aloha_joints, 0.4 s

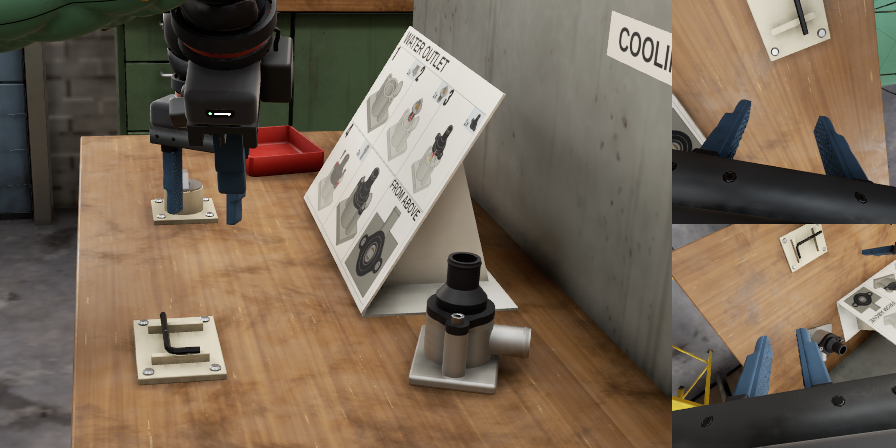R joints 51 107 -37 114 132 -84 29, 506 -588 296, 13 49 -86, 22 84 50, 26. L joints 99 9 -92 112 -82 86 -24, 539 -209 126, 0 1 -100, -80 60 0, 65. Torso joints 585. Base. Camera 367 -1386 543, 25 90 -34, 97 -26 4
[1.731, 0.157, -1.610, 1.954, -1.435, 1.502, -0.421, 0.59, 0.894, 1.859, -0.645, 1.997, 2.300, -1.466, 0.513, 0.23, 0.585, 0.000, 0.000, 0.000]

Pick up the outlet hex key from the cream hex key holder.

[1.711, -0.009, -1.641, 1.879, -1.464, 1.451, 0.078, 0.59, 0.915, 1.805, -0.686, 1.928, 2.415, -1.406, 0.469, 0.23, 0.585, 0.000, 0.000, 0.000]
